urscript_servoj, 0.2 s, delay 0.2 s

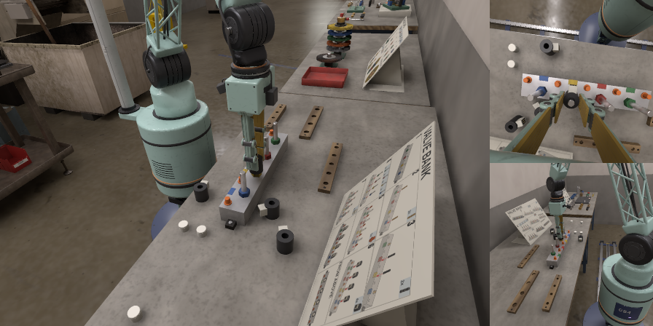R joints 121 21 130 0 29 149, -249 -464 110, 0 0 -100, 100 1 0, 38. Torso joints 37. Base. Camera -866 -736 582, 72 36 -59, 40 -91 -7
servoj([2.1101, 0.3633, 2.2674, -0.0072, 0.5127, 2.5956])
rq_move(200)
set_torso([0.037])
set_base([0.000, 0.000, 0.0000])

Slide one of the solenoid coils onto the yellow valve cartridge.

servoj([2.1104, 0.3636, 2.2684, -0.0065, 0.5105, 2.5948])
rq_move(171)
